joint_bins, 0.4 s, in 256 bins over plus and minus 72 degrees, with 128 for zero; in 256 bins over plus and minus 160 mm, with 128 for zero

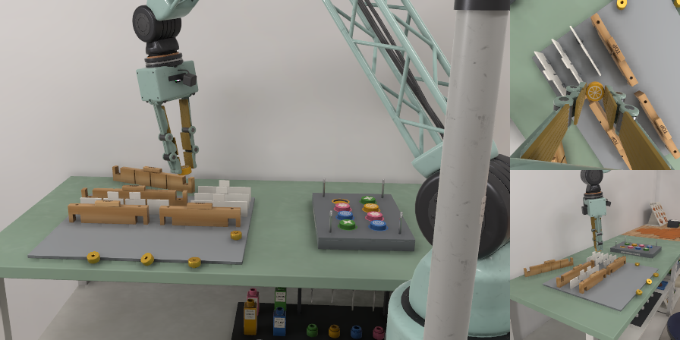R joints 3 34 96 -6 57 4, 777 -74 143, -11 -8 -99, 5 99 -9, 34. Torso joints 22. Base. Camera -242 838 530, 62 -73 -29, -76 -65 0

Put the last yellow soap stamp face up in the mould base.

139 118 146 129 114 142 34 128 128 128 128
